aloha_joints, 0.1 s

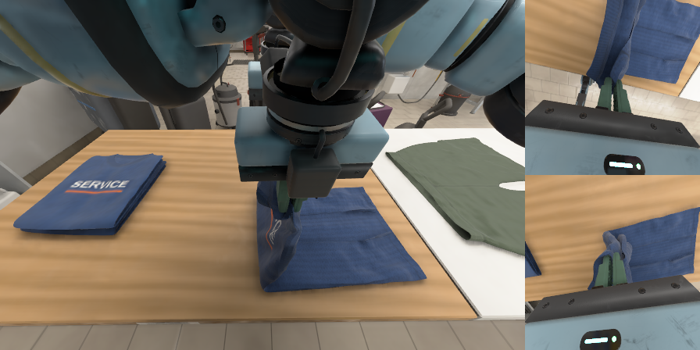R joints 145 11 -91 71 105 -95 59, 573 -29 255, 14 3 -99, 4 -100 -2, 4. L joints 149 8 -79 105 -68 97 -78, 364 -35 257, 14 0 -99, 3 -100 1, 6. Torso joints 348. Base. Head 0 42. Camera 217 0 435, 74 0 -67, 0 -100 0
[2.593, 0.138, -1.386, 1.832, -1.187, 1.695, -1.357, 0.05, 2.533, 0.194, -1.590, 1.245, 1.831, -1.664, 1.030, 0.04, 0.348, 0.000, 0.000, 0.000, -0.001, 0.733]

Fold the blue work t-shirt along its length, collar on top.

[2.580, 0.084, -1.402, 1.797, -1.212, 1.677, -1.346, 0.03, 2.508, 0.270, -1.580, 1.320, 1.820, -1.631, 1.042, 0.02, 0.348, 0.000, 0.000, 0.000, -0.002, 0.734]
